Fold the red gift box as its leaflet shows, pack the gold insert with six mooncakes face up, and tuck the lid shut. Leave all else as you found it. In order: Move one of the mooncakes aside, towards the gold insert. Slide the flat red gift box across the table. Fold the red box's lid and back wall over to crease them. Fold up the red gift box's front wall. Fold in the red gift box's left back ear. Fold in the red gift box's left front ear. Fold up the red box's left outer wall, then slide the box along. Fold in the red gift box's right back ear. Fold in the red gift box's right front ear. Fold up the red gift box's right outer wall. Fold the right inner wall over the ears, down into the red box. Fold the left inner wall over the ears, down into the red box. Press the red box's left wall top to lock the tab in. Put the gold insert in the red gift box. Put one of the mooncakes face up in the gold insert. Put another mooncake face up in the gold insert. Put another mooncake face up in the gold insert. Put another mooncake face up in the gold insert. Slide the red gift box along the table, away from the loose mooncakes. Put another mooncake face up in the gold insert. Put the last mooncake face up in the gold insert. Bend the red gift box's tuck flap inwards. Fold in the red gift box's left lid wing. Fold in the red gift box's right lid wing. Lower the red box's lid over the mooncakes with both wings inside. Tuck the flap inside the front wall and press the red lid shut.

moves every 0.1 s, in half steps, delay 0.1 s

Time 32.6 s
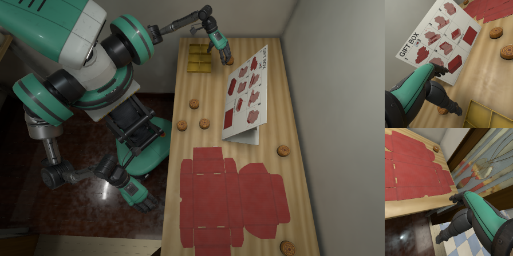C567 R446707269500600501571501430096t515488623i521606624m504606625r487607622l472604602e355702286 L525708444500600500429499570096t515512623i521394624m504394625r487393622l472396602e438699476

hold
R501500498
R503498488499498502500
R507496472497496505500e515496496
R509494453498492508500e524496496
R511494439499488511500e534494494
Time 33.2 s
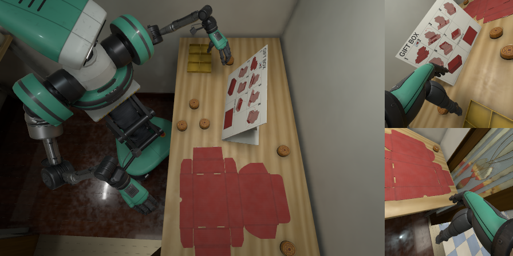C567 R446707266498600500572501431096t515488623i521606624m504606625r487607622l472604602e357702286 L525708444500600500429499570096t515512623i521394624m504394625r487393622l472396602e438699476

R513492426498484513500e542488491
R514492418499480515500e549482490
R516490415501476516500e555476491 L500498500
R517492417502470514500e558472490
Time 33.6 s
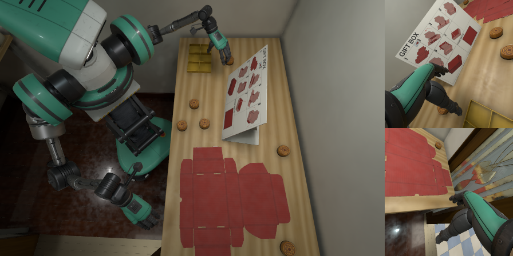C567 R448706252489599499578508439096t515488623i521606624m504606625r487607622l472604602e365700284 L525708444500600500429499570096t515512623i521394624m504394625r487393622l472396602e438699476

R518494424505466513500e560470491
R518498433506462512500e559468493
R519498445507460508500e558464494
R522500458509458504500e555462497
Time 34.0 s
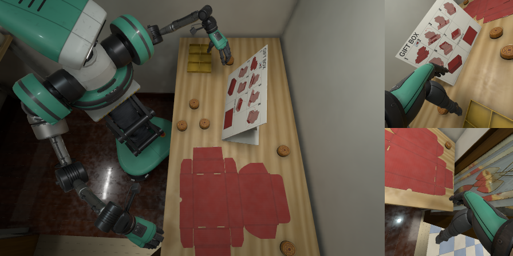C567 R452705237480598500589518458096t515488623i521606624m504606625r487607622l472604602e377693283 L525708444500600500429499570096t515512623i521394624m504394625r487393622l472396602e438699476

R524502472508458502500e550462497
R524504483506460501500e545464499
R522504491505464498500e538468500
R521502497505470498500e530472501
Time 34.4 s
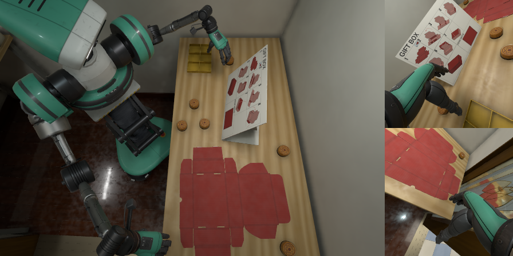C567 R456706231478597500597522486096t515488623i521606624m504606625r487607622l472604602e387686282 L525708444500600500429499570096t515512623i521394624m504394625r487393622l472396602e438699476

R515502501504478497500e521482501
R511500501501486498500
hold
R502498501500498500500
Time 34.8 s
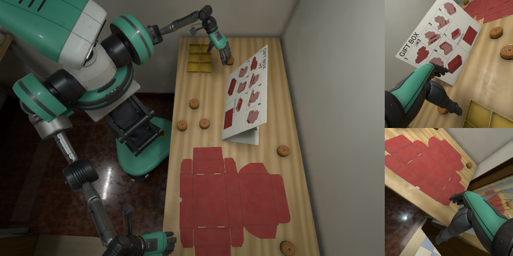C567 R460706230479598499598521503096t515488623i521606624m504606625r487607622l472604602e392681282 L525708444499600500429499570096t515512623i521394624m504394625r487393622l472396602e438699476

hold
R500500500
hold
B500498503
B500491515
B501481534
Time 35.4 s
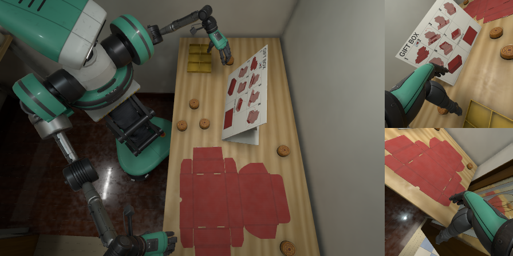C567 R460706230479598499598521504096t515488623i521606624m504606625r487607622l472604602e392681282 L525708444499600500429499570096t515512623i521394624m504394625r487393622l472396602e438699476

B502471551
B503467558
B502469554
B502477540
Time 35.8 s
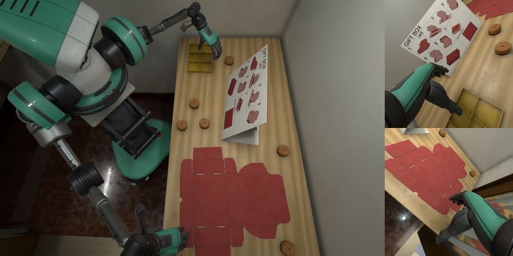C567 R472706233479598496596521516096t515488623i521606624m504606625r487607622l472604602e398681276 L511708453499600500421499561096t515512623i521394624m504394625r487393622l472396602e421699473

B501488521
hold
hold
hold
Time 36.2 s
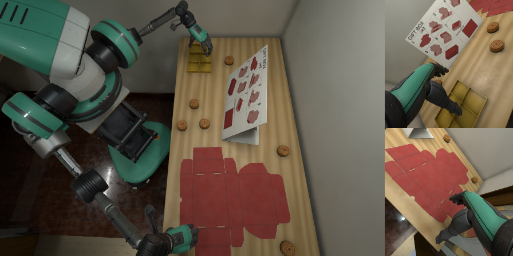C567 R479707234480598495595521523096t515488623i521606624m504606625r487607622l472604602e403681272 L501708457500600500416500555096t515512623i521394624m504394625r487393622l472396602e410699471

hold
hold
hold
hold
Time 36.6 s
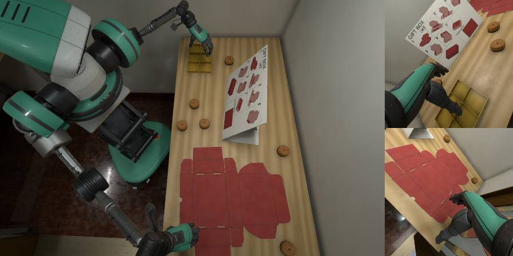C567 R479706235480598495595521523096t515488623i521606624m504606625r487607622l472604602e403681272 L501708457500600500417499555096t515512623i521394624m504394625r487393622l472396602e410699471

hold
hold
Li498500500m500512501r500507501l500501501
Li496500500m500543488r500533498l502518507
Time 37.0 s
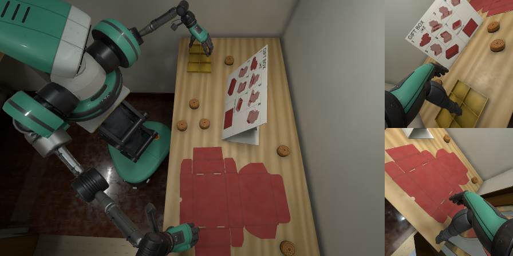C567 R480706235480598495595521523096t515488623i521606624m504606625r487607622l472604602e403681272 L502708457499600500417499555096t515512623i521394624m504394625r487393622l472396602e410699471

Li495500500m501558464r502561474l505549500
Lm502543455r502554453l507562474
Li498500500m502519466r504529452l505542454
Lm501504486r502507473l503514461
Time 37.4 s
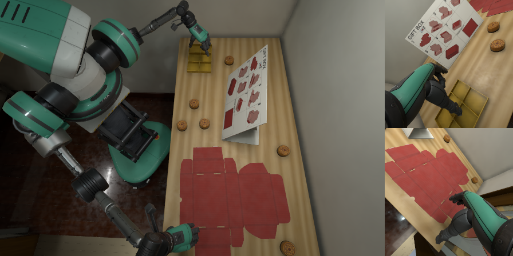C567 R480706235480598495595521523096t515488623i521606624m504606625r487607622l472604602e403681272 L502708457499600500417499555073t515512623i516396624m505452592r489454596l476447601e410699471

Lm500502493r500501492l501500483
Lm500500495r500500495l501500493
L496502485500506500500t500495501i500505501
L487506454501516498500t500490502i500510502
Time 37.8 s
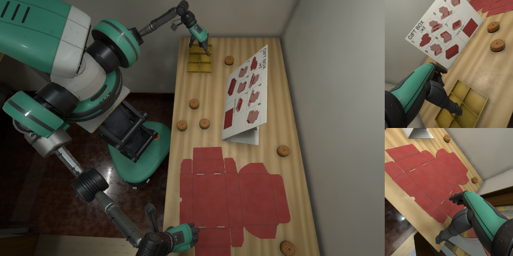C567 R479706235480598495595521523096t515488623i521606624m504606625r487607622l472604602e403681272 L502708457499600500417499555072t515512623i515395624m506456575r490460569l479461562e410699471

L478510425500526496500t500488501i500512501l500500499
L476510415501534494500t500494500i500506500
L476510415501538494500t500497500i500504500
L477510418500538496500t500499500i500501500
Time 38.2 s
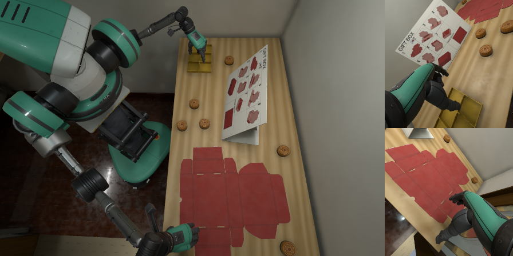C567 R479706235480598495595521523096t515488623i521606624m504606625r487607622l472604602e403681272 L498710445502600501426501567054t515500625i516407625m506456574r490460566l479461559e408701469

L477510418498538495500t500495501i500506501r500499499
L477510418498538495500t500499500i500501500
L477510418501540494500i500501500
L477510418501540494500t500497500i500504500m500500499r500500499l500500499
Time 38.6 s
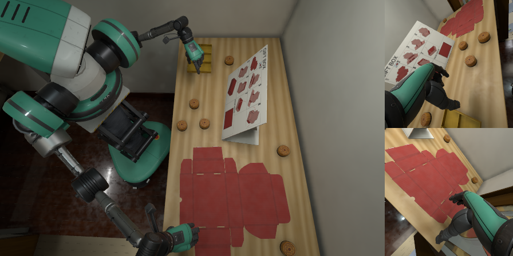C567 R480706235480598495595521523096t515488623i521606624m504606625r487607622l472604602e403681272 L494712429506600500446503584049t515498625i516411626m506456574r490460566l479461559e409702468

L479510419500538496500t500500499i499500500m500501500r500500501l500499500
L478510421498538495500t500499500i500501500r500500501
L476510420498538495500i500497500m500500501l500500501
L476510420499538493500
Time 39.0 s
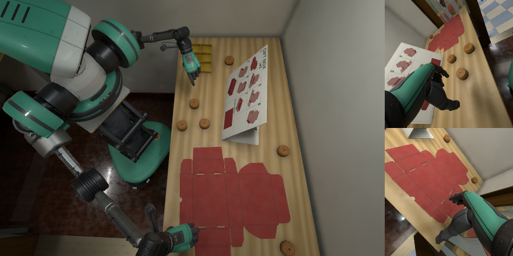C567 R479706235480598495595521523096t515488623i521606624m504606625r487607622l472604602e403681272 L490714412510600499471504596048t515497624i515411626m506457574r490460566l479461559e413701469

L477510418501538494500
L478510421500538496500
L478510421500538496500
L479510419498538495500
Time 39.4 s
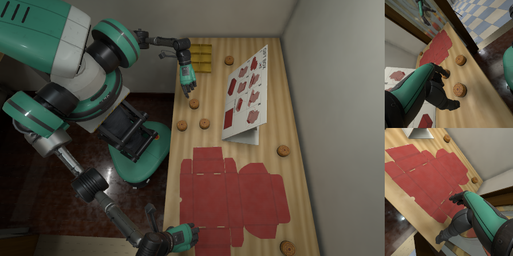C567 R479706235480598495595521523096t515488623i521606624m504606625r487607622l472604602e403681272 L485716396513599496498504600049t515497625i515410626m506456575r490460566l479461560e422700470

L479510419499538493500
L479510419499538493500
L479510419500538496500
L479510419500538496500
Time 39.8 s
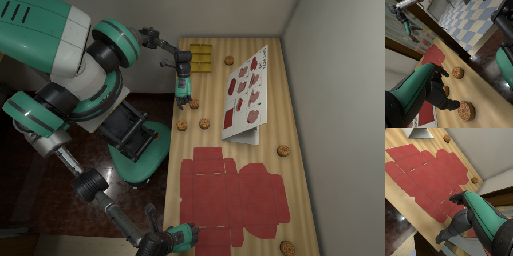C567 R479706235480598495595521523096t515488623i521606624m504606625r487607622l472604602e403681272 L481719380516598493524503597049t515497625i515410626m506456575r490460566l479461560e437698470

L479516423498536495500
L481528429498534495500
L485530444499526497500
L493518468499514497500
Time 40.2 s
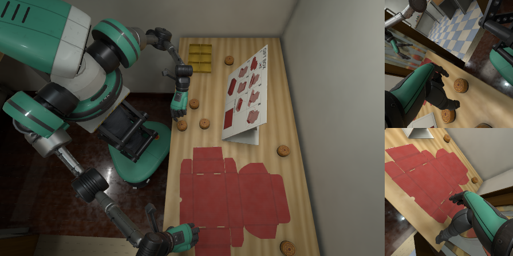C567 R480707235480598495595521523096t515488623i521606624m504606625r487607622l472604602e403681272 L477722364517598489548501588049t515497625i515410626m506456575r490460566l479461560e453696464

L498506490
L500500500
hold
L501502498
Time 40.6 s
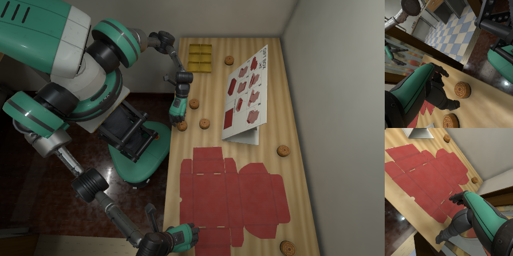C567 R480706235480598495595521523096t515488623i521606624m504606625r487607622l472604602e403681272 L476725360517598488553501585049t515497625i515410626m506456575r490460566l479461560e455697460

L505534494499500502500
L508570488
L507582490497498501500t500497500i500503500
L503568495
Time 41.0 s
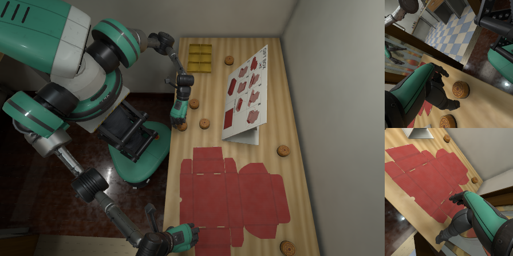C567 R479706235480598495595521523096t515488623i521606624m504606625r487607622l472604602e403681272 L477731359516598488553502585049t515497625i515410626m506456575r490460566l479461560e454699459

L500540500t500497500
L500516500t500497500i500503500
Lt500497500
Lt500497500i500503500
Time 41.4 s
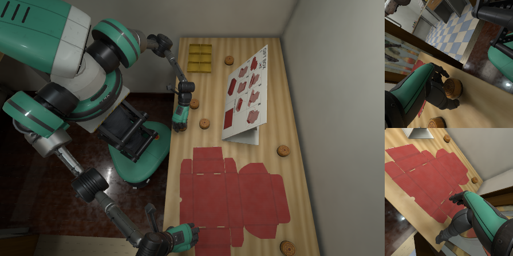C567 R479706235480598495595521523096t515488623i521606624m504606625r487607622l472604602e403681272 L477741358516598487553503585044t515494625i515413626m506456575r490460566l479461560e451701459

Lt500497500i500503500
Lt500497500
Li500503500
Lt500497500i500503500
Lt500497500i500504500
L500500500t500497500i500504500
Lt500499500i500502500
Lt500494499i500506499m500500498r500500498l500500498
Lt501489499i501510499m500500497r500500497l501500497
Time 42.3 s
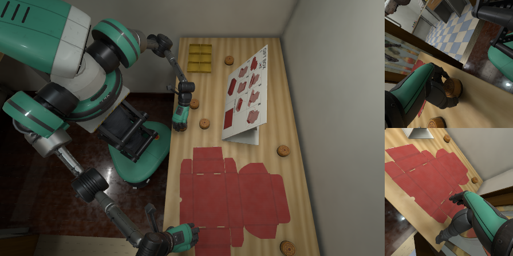C567 R479706235480598495595521523096t515488623i521606624m504606625r487607622l472604602e403681272 L477741358516598487553503585036t515489625i515419626m506456574r490460566l479461560e451701459

Li501510499m500500497
Lt501487499i501512499m500500497r500500497l501499497
Lt500487499m500500497r500500497
Lm500500497r500500497l500500498
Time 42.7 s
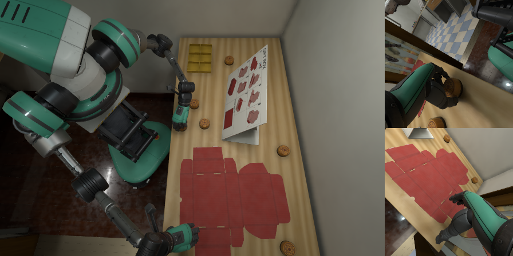C567 R480706235480598495595521523096t515488623i521606624m504606625r487607622l472604602e403681272 L477741358516598487552503585034t516487625i515420626m506456570r490460562l479460556e451701459

Li501512498m500500497r500500497l500500498
hold
L499494502m500500497r500499497l500499498
L500460504
L501422512m500500497l500499498
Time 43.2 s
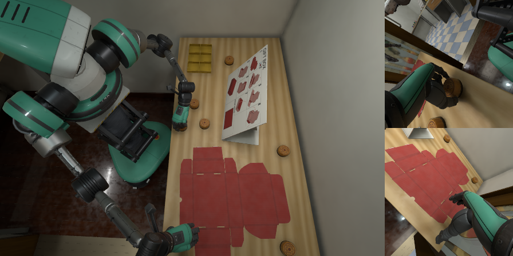C567 R480706235480598495595521523096t515488623i521606624m504606625r487607622l472604602e403681272 L477741358516598487553503585034t515487625i515421625m506456567r490459559l479460553e451701459

L507416541r499499498e506464529
L511440574e480456552
L514470600m500499499l500499499e450462563
L516488610e428478554
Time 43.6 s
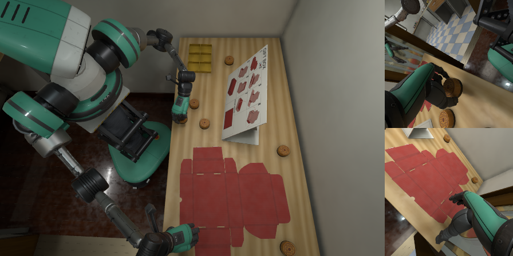C567 R480707234480598495595521523096t515488623i521606624m504606625r487607622l472604602e403681272 L479727366517598487552503585034t515487625i516421625m506456564r490458556l478459551e451695465

L519500613
L521502614
L520502616
L520502616
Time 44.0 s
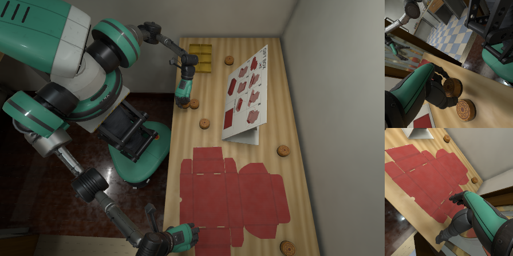C567 R479706235480598495595521523096t515488623i521606624m504606625r487607622l472604602e403681272 L482726388517598486552503585034t515487625i516421625m506455563r490458556l478458551e436693474

L518504615
L518512611
L514540591
L512572563
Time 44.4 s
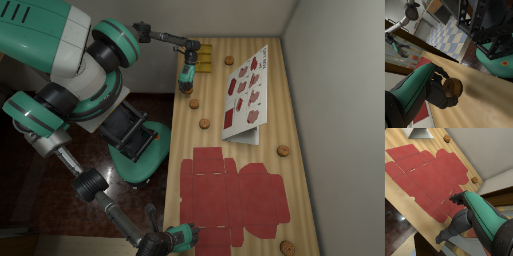C567 R479706235480598495595521523096t515488623i521606624m504606625r487607622l472604602e403681272 L486726410517598486552503585034t515487625i516421625m506455563r490458556l478458551e423693475

L506578534
L502560514t501490499i500510499r500499500
L498532504t500496500i500504500
Lt500501500i500499500r500501500
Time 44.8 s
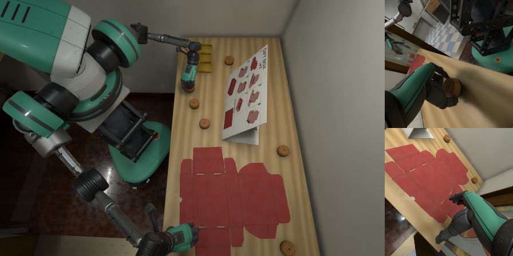C567 R480706235480598495595521523096t515488623i521606624m504606625r487607622l472604602e403681272 L487739418516598486553503585034t515487625i515421625m506455563r490458556l478458551e420695475

Lt500501500r500501500
L500498500t500502500i500498500
Lt500502500i500498500
Lt500503500i500497500
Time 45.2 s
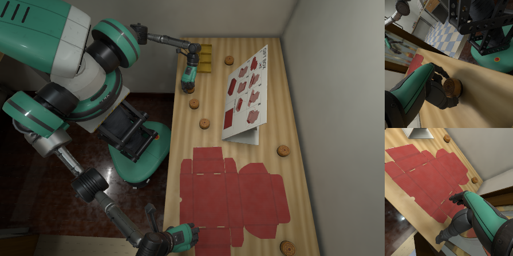C567 R479706235480598495595521523096t515488623i521606624m504606625r487607622l472604602e403681272 L487741418516598487552503585037t515489625i515419625m506455563r490459556l478458551e419695475

Lt500502500m500501503r500501502l500501501
Lm500501506r500501504l501503503
Lm500500506l500501504
L500496500m500500506r500500506l500501503
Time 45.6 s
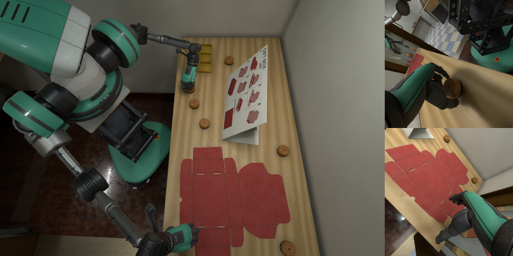C567 R479706235480598495595521523096t515488623i521606624m504606625r487607622l472604602e403681272 L487741418516598487552503585041t515492625i515416625m506456567r490460559l478460553e419695475

L500474500t500499500m500500505l500499504
L500450500r500500504l501501504
L498434499m500500502l501501504
L498434499r500500502
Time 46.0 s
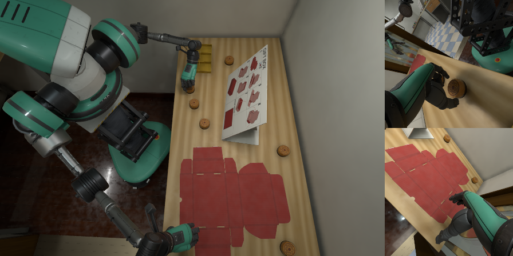C567 R480706235480598495595521523096t515488623i521606624m504606625r487607622l472604602e403681272 L487734418516598487552503585040t515491625i515416625m506456573r490460564l478460558e420695475

L500456500m500500501
L500482500
L500496500500502500500
hold
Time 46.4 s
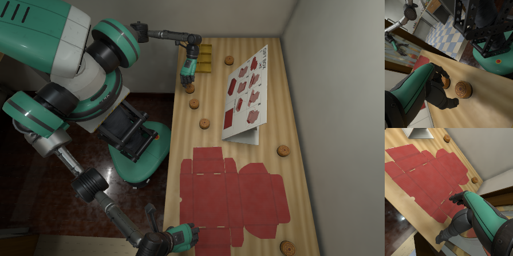C567 R480706235480598495595521523096t515488623i521606624m504606625r487607622l472604602e403681272 L487727418516598487552503585040t515491625i515416625m506456574r490460566l479461560e421693476

hold
R497544501 L503498457502494501500e519494502
R495588502 L505498414503486504500
R493618501 L507496393505476504500
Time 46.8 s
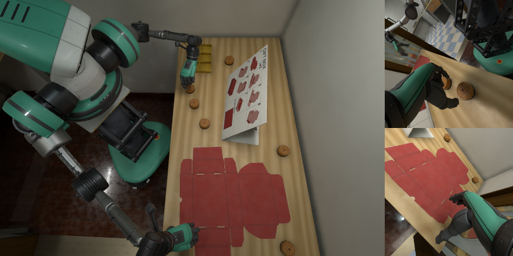C567 R479711235480598495595521523096t515488623i521606624m504606625r487607622l472604602e402682273 L488727414516598488551502586040t515491625i515416625m506456574r490460566l479461560e422693476

R496608500500502500500 L508496395506466505500
R497570501 L508494400506462507500
L508494400506460507500
L507494401506460507500
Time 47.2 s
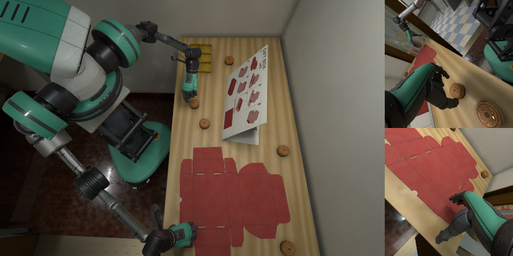C567 R478729235479598495595521522096t515488623i521606624m504606625r487607622l472604602e399690275 L489726393513599496531500595040t515491625i515416625m506456574r490460566l479461560e433692475

R499500502 L508494400507458508500
L510494401506458507500
R500500500 L510496401506460505500
L510496401506460507500e573530426
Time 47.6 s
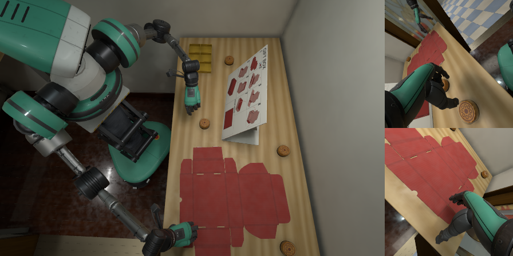C567 R478729235480598495595521522096t515488623i521606624m504606625r487607622l472604602e399690275 L491726374508600505504495600040t515491625i515416625m506456574r490460566l479461560e451688470

L510496401506458507500e559558404
L511496399506458507500e546566389
L511494399508460506500e541556382
L511492399508460506500e534544377
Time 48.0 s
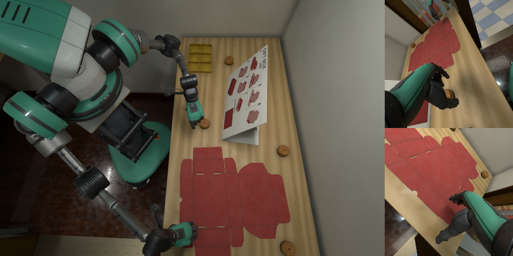C567 R478729235479598495595521522096t515488623i521606624m504606625r487607622l472604602e399691275 L493725355500599512477489597040t515491625i515416625m506456574r490460566l479461560e463696453

L508494400506460505500
L507496401506460505500
L508500404506462505500
L508516409506470505500
